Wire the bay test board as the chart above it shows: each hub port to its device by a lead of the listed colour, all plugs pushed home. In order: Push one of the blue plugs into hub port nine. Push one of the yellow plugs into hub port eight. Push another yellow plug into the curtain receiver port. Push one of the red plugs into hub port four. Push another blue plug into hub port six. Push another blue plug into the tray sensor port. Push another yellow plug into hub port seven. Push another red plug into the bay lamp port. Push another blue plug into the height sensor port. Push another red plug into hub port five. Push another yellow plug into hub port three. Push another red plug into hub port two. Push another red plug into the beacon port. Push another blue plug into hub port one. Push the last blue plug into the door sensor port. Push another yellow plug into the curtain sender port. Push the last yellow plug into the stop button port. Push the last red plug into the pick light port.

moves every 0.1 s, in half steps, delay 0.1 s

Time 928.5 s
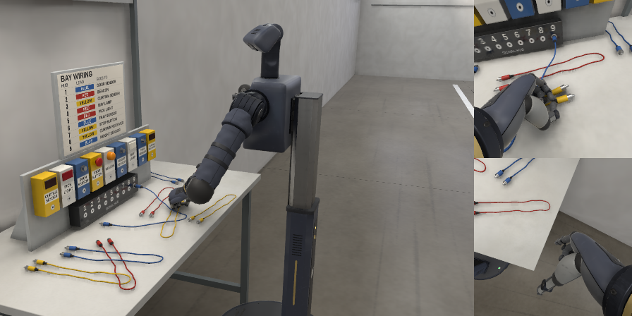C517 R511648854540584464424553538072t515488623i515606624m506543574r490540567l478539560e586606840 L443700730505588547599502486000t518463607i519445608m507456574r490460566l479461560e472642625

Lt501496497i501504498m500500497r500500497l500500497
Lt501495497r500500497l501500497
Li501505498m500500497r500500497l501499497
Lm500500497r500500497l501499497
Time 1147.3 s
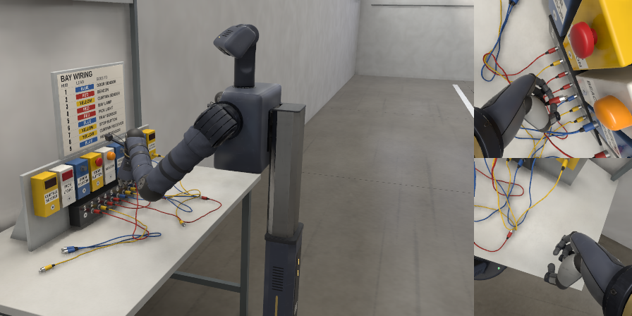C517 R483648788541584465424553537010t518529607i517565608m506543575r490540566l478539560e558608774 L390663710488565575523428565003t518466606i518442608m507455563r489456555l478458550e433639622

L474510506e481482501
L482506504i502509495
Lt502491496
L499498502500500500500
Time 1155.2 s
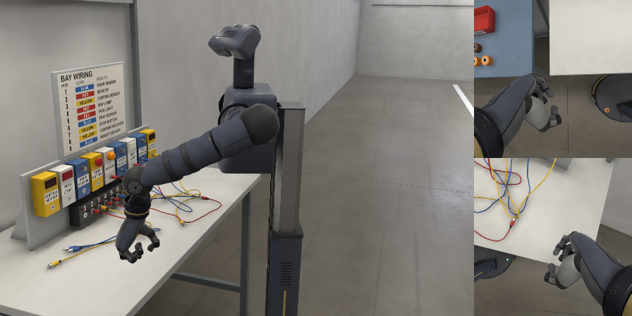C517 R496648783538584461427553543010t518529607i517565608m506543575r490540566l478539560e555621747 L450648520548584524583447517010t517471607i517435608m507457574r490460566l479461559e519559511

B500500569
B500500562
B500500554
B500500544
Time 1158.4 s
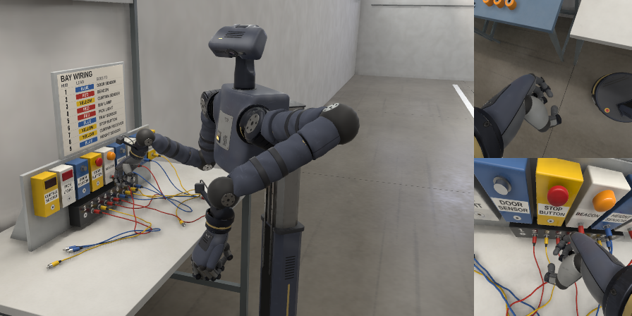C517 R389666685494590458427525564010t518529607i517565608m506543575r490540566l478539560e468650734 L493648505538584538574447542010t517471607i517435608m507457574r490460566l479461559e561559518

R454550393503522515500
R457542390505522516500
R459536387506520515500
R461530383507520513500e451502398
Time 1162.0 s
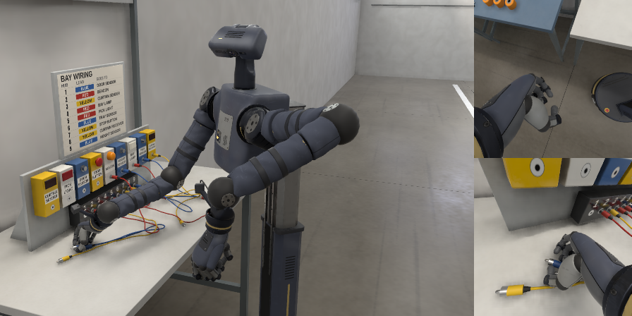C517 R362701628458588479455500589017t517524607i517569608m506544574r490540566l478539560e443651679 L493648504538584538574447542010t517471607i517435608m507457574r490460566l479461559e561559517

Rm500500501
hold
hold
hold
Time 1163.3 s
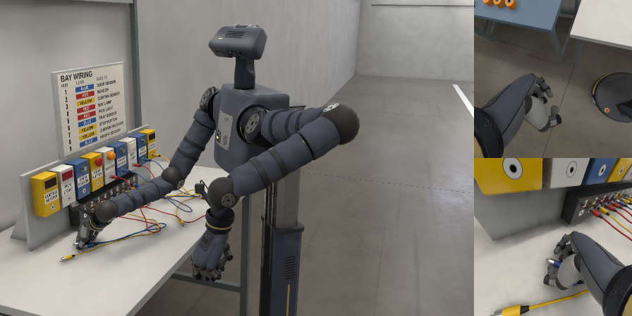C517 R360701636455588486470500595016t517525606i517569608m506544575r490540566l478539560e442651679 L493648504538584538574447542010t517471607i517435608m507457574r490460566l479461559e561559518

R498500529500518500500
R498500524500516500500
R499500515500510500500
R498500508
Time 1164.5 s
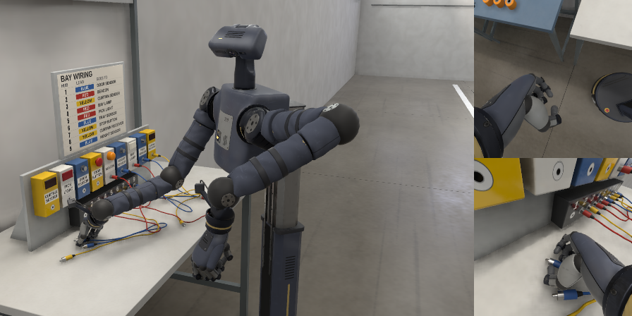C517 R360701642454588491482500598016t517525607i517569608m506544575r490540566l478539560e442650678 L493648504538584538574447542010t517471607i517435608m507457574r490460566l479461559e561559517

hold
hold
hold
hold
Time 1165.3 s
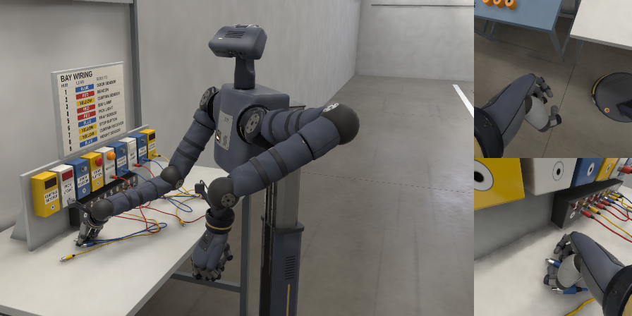C517 R360701642454588491482500598016t517525607i517569608m506544575r490540566l478539560e442650678 L493648504538584538574447542010t517471607i517435608m507457574r490460566l479461559e561559517

hold
hold
hold
hold
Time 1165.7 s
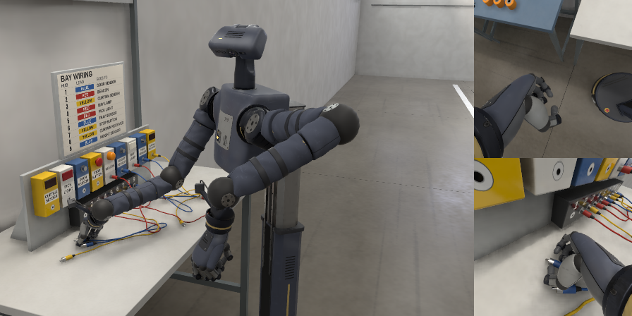C517 R360701642454588491482500598016t517525607i517569608m506544575r490540566l478539560e442650678 L493648504538584538574447542010t517471607i517435608m507457574r490460566l479461559e561559517

hold
hold
hold
R500498500i500499499
R502496501t500503499i501496499m500500498r500500499l501500499
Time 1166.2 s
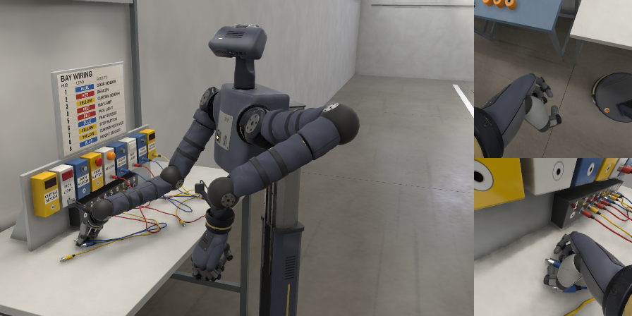C517 R360701642454588491482500598016t517525607i517569608m506544575r490540566l478539560e442650678 L493648504538584538574447542010t517471607i517435608m507457574r490460566l479461559e561559517

R506494501t500506498i501494498m500500497r500500497l501500497
R511494501t500507498i501494498m500500497
R518496501500502500500t500498501i499502501m500500502r500500501l500500501
R522498501m500500502l500500502e508506511
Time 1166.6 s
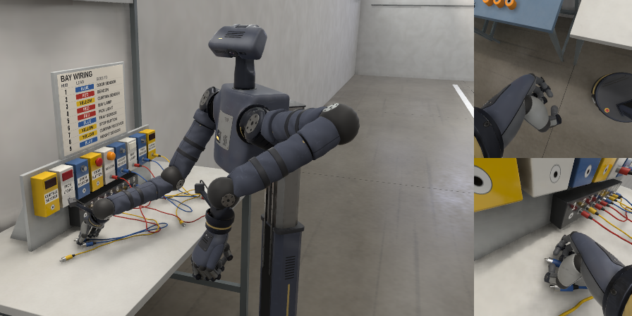C517 R361700642454588492482500598008t517531605i518563606m506544572r490540563l479539557e443651679 L493648504538584538574447542010t517471607i517435608m507457574r490460566l479461559e561559517

R525500500t500496501m500500502
R525502500500502500500i500501500
R521500500
R514498499
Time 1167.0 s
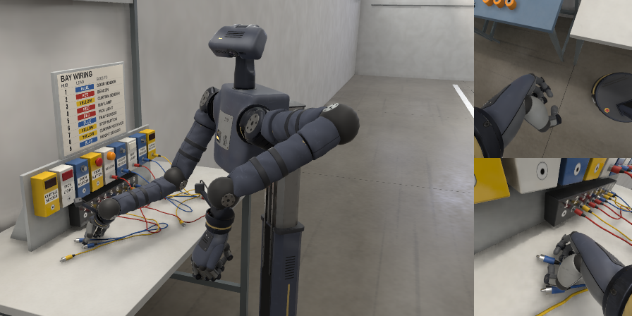C517 R367700642454588492483500599014t517526606i517568608m506543574r490540566l479539559e445653681 L493648505538584538574447542010t517471607i517435608m507457574r490460566l479461559e561559517

R509500500
hold
R499500502
hold
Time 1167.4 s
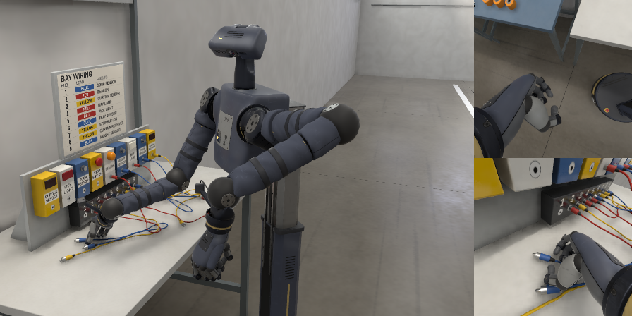C517 R368700642454588492483500599014t517526606i517568608m506543574r490540566l479539559e446653681 L493648504538584538574447542010t517471607i517435608m507457574r490460566l479461559e561559517

hold
hold
hold
Rt500501500i500499500
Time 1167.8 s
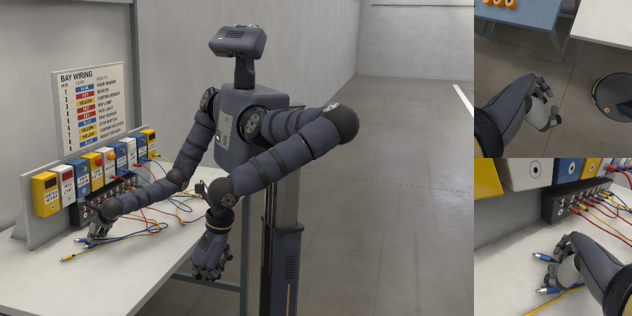C517 R368700642454588492483500599014t517526606i517568608m506543574r490540566l479539559e446653681 L493648504538584538574447542010t517471607i517435608m507457574r490460566l479461559e561559517

Rt500504499i500496499m500500498r500500499l500500499
Rt500501500i500499500m500500501r500500501l500500501
Rt500503499i500497499m500500499r500500499l500500499
Rt500499500i500499500m500500501r500500501l500500501
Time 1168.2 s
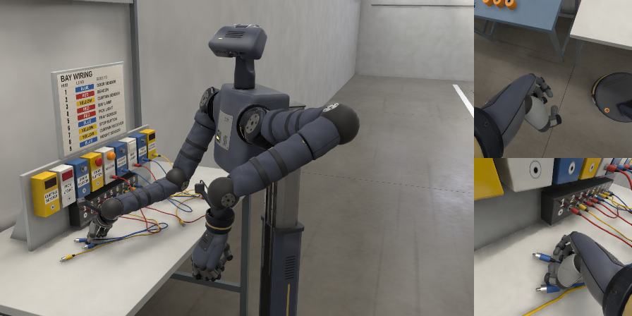C517 R368700642454588492483500599011t517529606i517565607m506543573r490540565l478539559e446653681 L493648504538584538574447542010t517471607i517435608m507457574r490460566l479461559e561559517

Rt500502499i500497499m500500499r500500499l501500499
R499502502500498500500t500499501i500500501m500500501r500500501l501500501
R499506502500496500500i500501501
R500508504500494500500t500499501
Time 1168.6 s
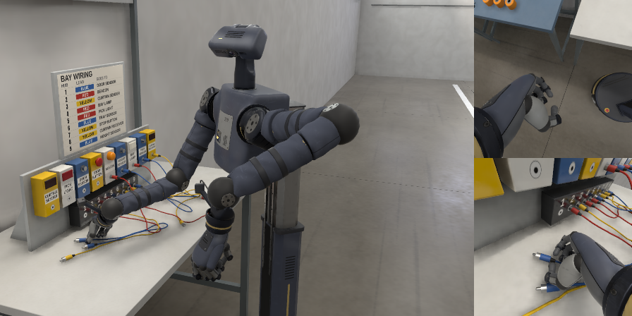C517 R368700642454588492482500598009t517529606i518564608m506543574r490540566l479539559e446654682 L493648504538584538574447542010t517471607i517435608m507457574r490460566l479461559e561559517

R500508504500494500500
R499506502500496500500
R500504500
R500504500500498500500
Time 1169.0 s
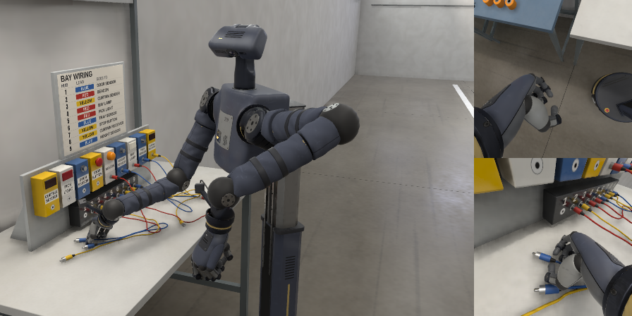C517 R368701642454588490479500598010t517529606i518565608m506543574r490540566l479539560e447654683 L493648505538584538574447542010t517471607i517435608m507457574r490460566l479461559e561559517

Rt500504500i500496500
Rt500505500i500495500
Ri500495500
Ri501495500
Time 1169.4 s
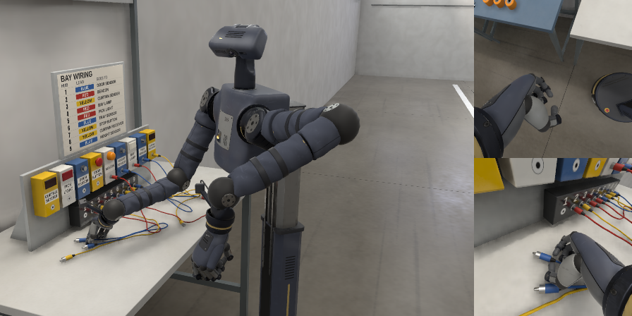C517 R368701642454588490478500598005t518533606i518561608m506543574r490540566l479539560e447654684 L493648504538584538574447542010t517471607i517435608m507457574r490460566l479461559e561559517

Ri501495500
Rt500501500i501495500
Ri500495500
Rt500501499i500498499r500500499l500500499
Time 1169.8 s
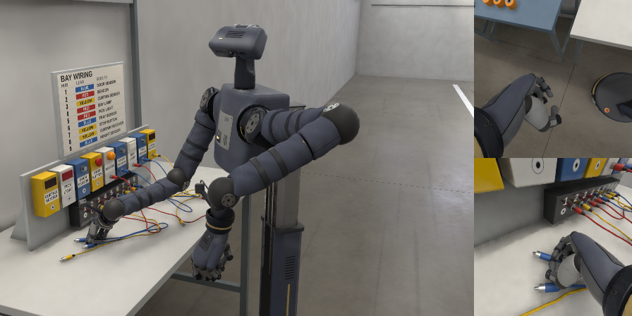C517 R368701642454588490478500598001t518534606i519556608m506543574r490540566l479539560e447654684 L493648504538584538574447542010t517471607i517435608m507457574r490460566l479461559e561559517

Rt500504498i500496497m500500498r500500498l500500498
Rt500506497i501495496m500500497r500500497l501500497
R502502501i501495497m500500497r500500497
Rt500504499i501497499m500500497r500500497l501500497
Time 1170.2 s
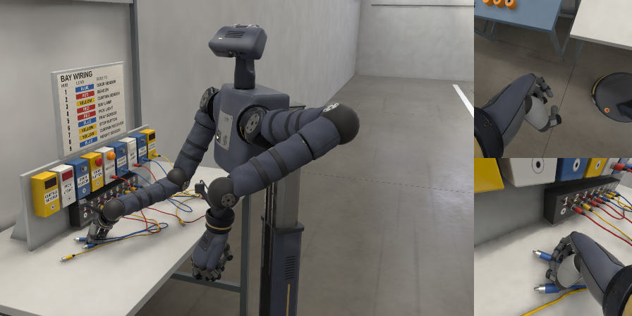C517 R368702642454588490478500598000t518535605i519554606m506543572r490540564l479539557e447654684 L493648504538584538574447542010t517471607i517435608m507457574r490460566l479461559e561559517

R499498502t500502500i500498500m500500497r500500497
R500490500m500500497r500500497l500501498
R503480499m500500497r500501498
R504466500m500501498
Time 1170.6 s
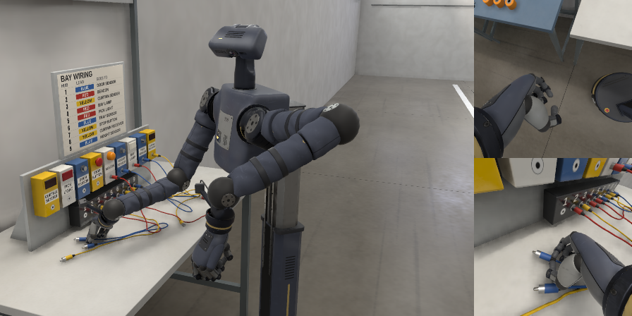C517 R368701643454588490478500598000t518535606i519555608m507543568r490540561l479539555e447654684 L493648505538584538574447542010t517471607i517435608m507457574r490460566l479461559e561559517

R507456504496502500500
R510454510489508499500
R513462518480512498500
R513472526471516498500e516510529
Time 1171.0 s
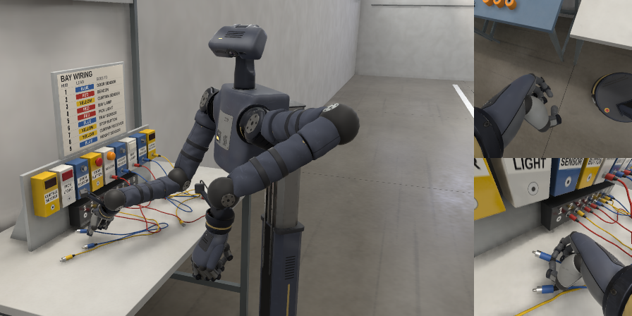C517 R370691644454588486482506598000t518535606i519555608m507544566r490540560l479540554e448655687 L493648504538584538574447542010t517471607i517435608m507457574r490460566l479461559e561559517

R518484535464520499500
R517488539462522500500
R517488539461524501500t500503499i500497499r499501500l500501500
R518486537461524504500
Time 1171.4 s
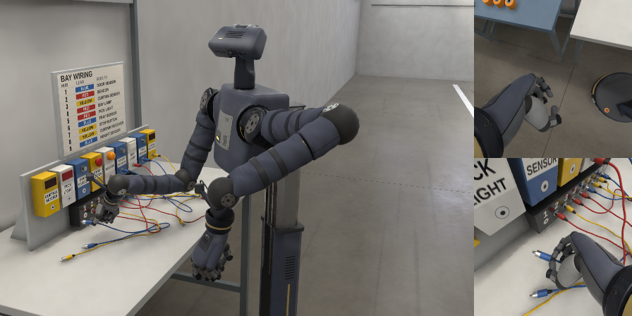C517 R373687651451582470497532595000t518535606i519555608m507544566r490541560l479540554e456658694 L493648505538584538574447542010t517471607i517435608m507457574r490460566l479461559e561559517

R520486538461524504500
R519488540460524506500t501504498i501496498r500501499l500500499
R516492538462524507500t501503498i501497498e554510527
R510502535468520508500t501504498i501496498m500500499
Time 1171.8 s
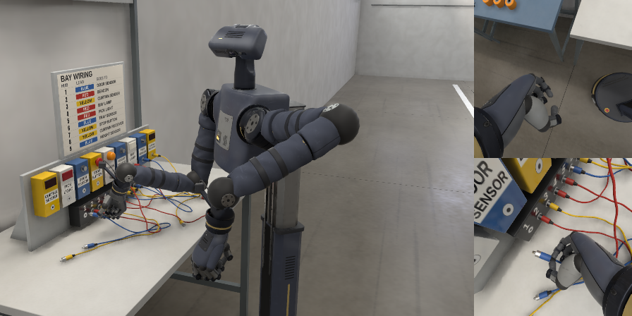C517 R377684658442569457511559580000t518535606i519554608m507544566r490542559l478541554e467661699 L493648504538584538574447542010t517471607i517435608m507457574r490460566l479461559e561559518

R502510530475516509500t500503499i500497499r500500499
R490518522481512506500
R481524517490506501500
R474526513497502501500m500500501r500500501
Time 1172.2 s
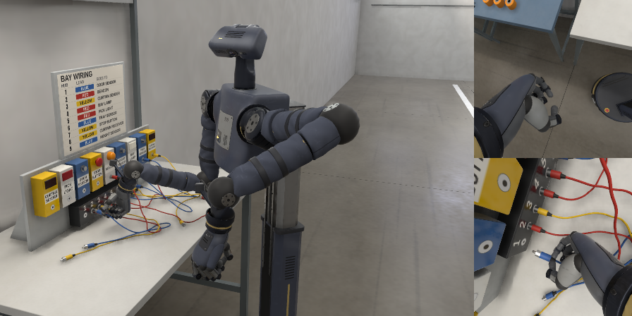C517 R377685664434559453516572567000t518535606i519554608m507544566r490542558l478541553e473662702 L493648505538584538574447542010t517471607i517435608m507457574r490460566l479461559e561559517

R474524511
R480518507
R488510505
R494504503t500504498i501496498
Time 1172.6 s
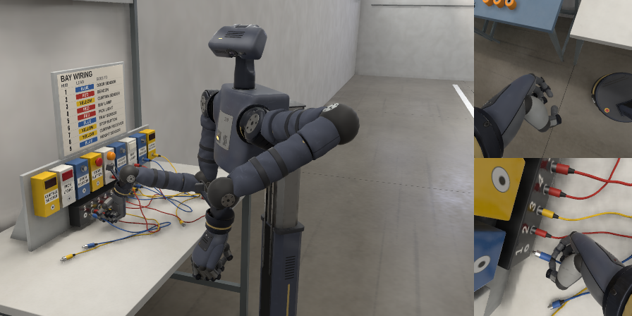C517 R372690666434558453517573566000t518535606i519554608m507544566r490542559l478541553e471662702 L493648504538584538574447542010t517471607i517435608m507457574r490460566l479461559e561559517

Rt500505498m500500499r500500499
Ri501495497m500500498r500501498l500501499
Rt501506498i501494497
Rt501506497m500501498r500501498l500501498
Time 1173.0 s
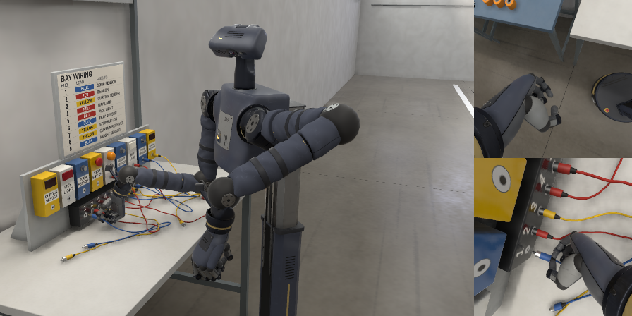C517 R371691666433558453517573566000t517536606i519554608m507544565r490542558l478541553e471662702 L493648504538584538574447542010t517471607i517435608m507457574r490460566l479461559e561559517

Rt501507497i501493497
hold
Rm500500499
hold
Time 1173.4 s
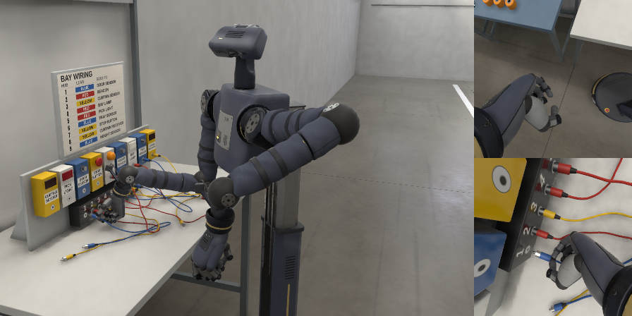C517 R371691666433558453517573566000t517536606i519554608m507545563r490543557l478542551e471662702 L493648504538584538574447542010t517471607i517435608m507457574r490460566l479461559e561559517

hold
hold
hold
hold
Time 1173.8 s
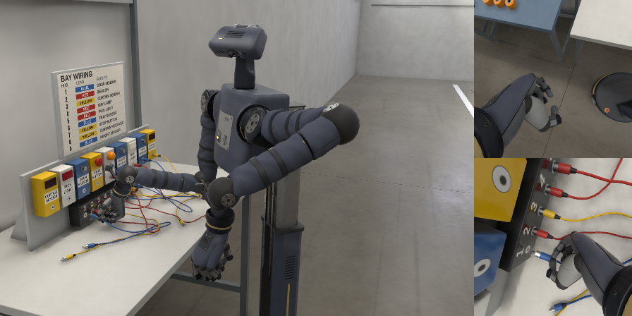C517 R371691666433558453517573566000t517536606i519554608m507545563r490543556l478542551e471662702 L493648504538584538574447542010t517471607i517435608m507457574r490460566l479461559e561559517

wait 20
R497502501500502500500
R493504501501502503500
R488504500501504503500
R487504502501504503500
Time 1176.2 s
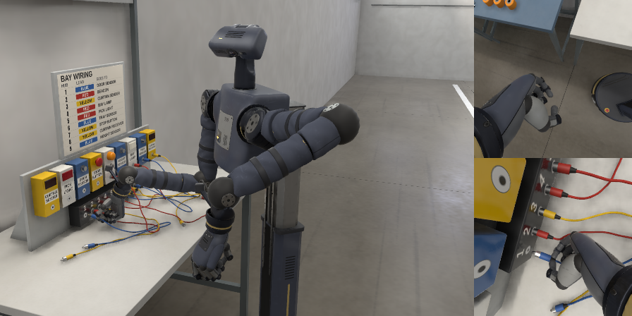C517 R370691667432558454517573566000t517536606i519554608m507545563r490543556l478542551e471662701 L493648504538584538574447542010t517471607i517435608m507457574r490460566l479461559e561559517

R486502504
R486500504
R488500505
R488500505
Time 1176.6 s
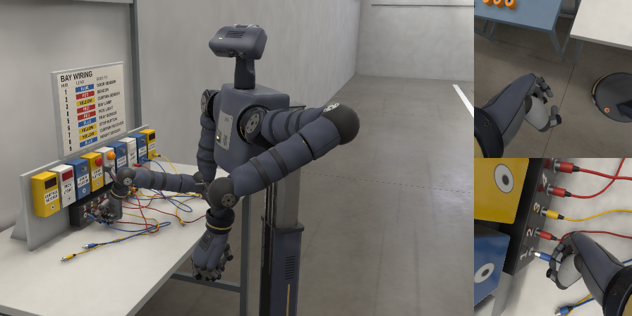C517 R368692667431557456518573566000t517536606i519554608m507545563r490543556l478542551e469661700 L493648504538584538574447542010t517471607i517435608m507457574r490460566l479461559e561559517

hold
hold
hold
R493496505t501508496i501492495r500500499
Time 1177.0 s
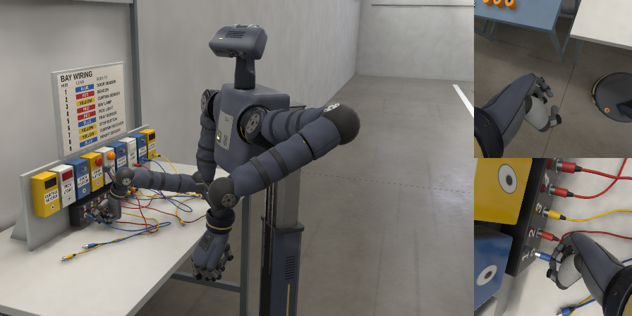C517 R367692667431557456518573566000t517536606i519554608m507545563r490543556l478542551e469661700 L493648504538584538574447542010t517471607i517435608m507457574r490460566l479461559e561559518

R490494506i502492495
R486492508e485498510
R484490509
R479488509t501508496i501491495
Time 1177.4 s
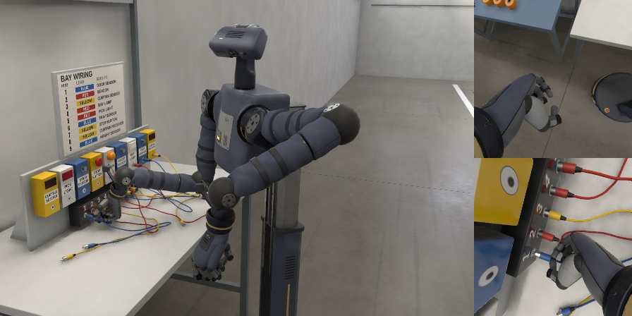C517 R367692668431557456518573566000t517537606i519554608m507545563r490543556l478542551e468661701 L494648504538584538574447542010t517471607i517435608m507457574r490460566l479461559e561559518

R476490510
hold
hold
R479490509
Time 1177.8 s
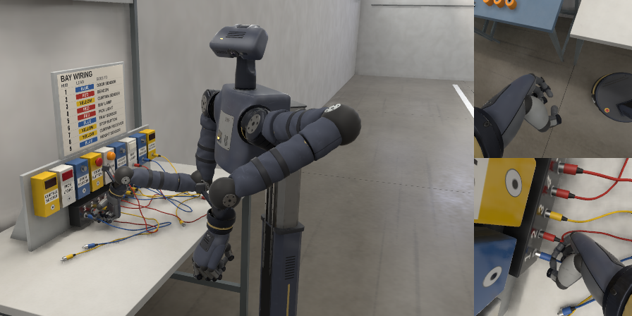C517 R367691668431557456518573566000t517537606i519555609m507545563r490543556l478542551e467661701 L494648504538584538574447542010t517471607i517435608m507457574r490460566l479461559e561559518

hold
R478488511
hold
hold
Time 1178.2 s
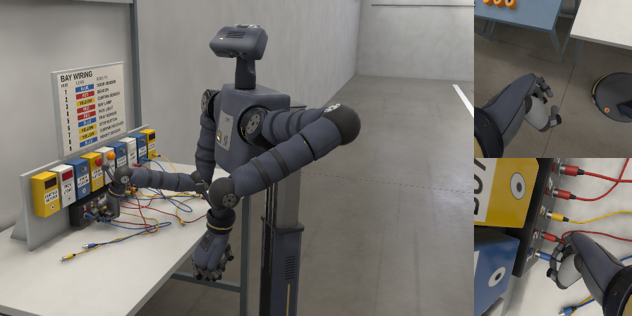C517 R366691668431557456518573566000t517537606i519555609m507545563r490543556l478542551e467661701 L494648504538584538574447542010t517471607i517435608m507457574r490460566l479461559e561559518

R485496508
hold
hold
hold
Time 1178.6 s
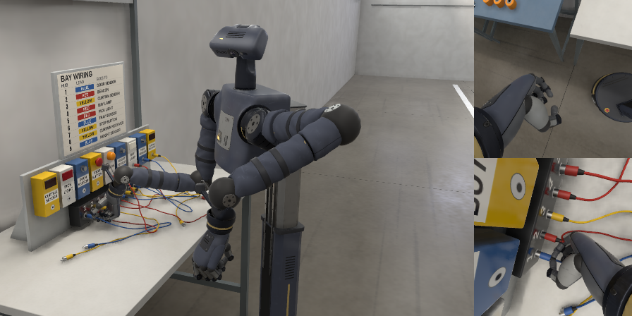C517 R366691668431557456518573566000t517537606i519555609m507545563r490543556l478542551e467661701 L494648504538584538574447542010t517471607i517435608m507457574r490460566l479461559e561559518

R485496506t501506497i502492495m500500501r500500501l500500501
R490496506t501500499i501499497m500499505r500500503
R494498503t500494501i499507499m500501507r500498508l501499504
R499498502t500492502i499509499m500499509r500499506l501498505
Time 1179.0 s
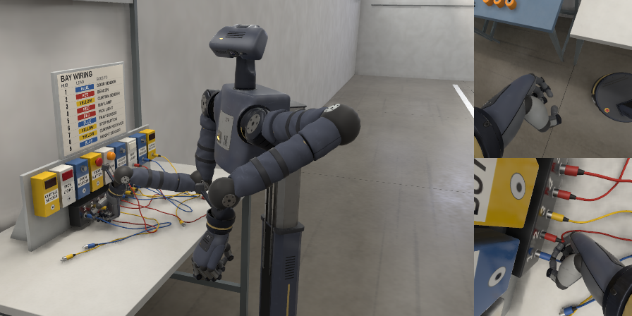C517 R366691668431557456518573566000t517536605i519556608m507544566r490542558l478542552e467661701 L493648504538584538574447542010t517471607i517435608m507457574r490460566l479461559e561559518

R504500500500498500500t500492502i498509500m500498505r500499503
R505498498t500496500i499506500m499499504r500500502
R509490496l500500502
R516480495r500500502
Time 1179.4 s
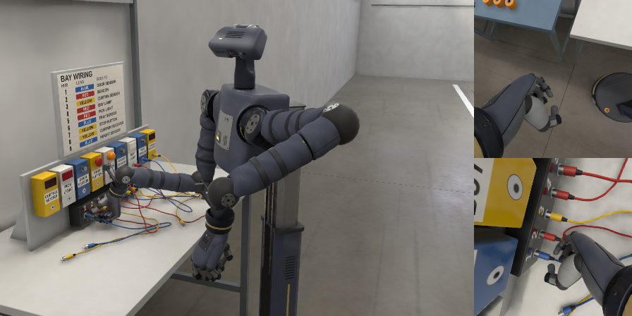C517 R367690668430557456518573566012t517528606i517567608m506543574r490541564l478540557e468661701 L493648504538584538574447542010t517471607i517435608m507457574r490460566l479461559e561559518

R524468490503496499500l500500502
R532460483505494498500t500501500i500499500r500499501e505500503
R534464471514486496500i500498500r500499501e496498503
R533474461523478495500e485496499
